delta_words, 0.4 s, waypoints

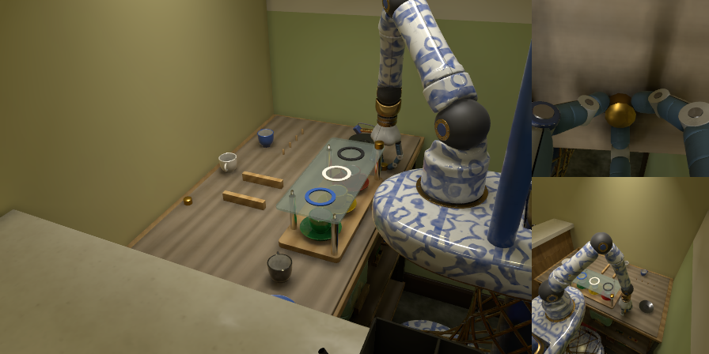R 324 809 1322, 0 100 0, 80 0 60, 23, tips 0 -19 146, 17 10 146, -17 10 146. Base. Camera 839, -4 53 85, 100 7 0

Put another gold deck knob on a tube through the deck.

R up 6 close 18t500516493i481489489m519489489 B500500500
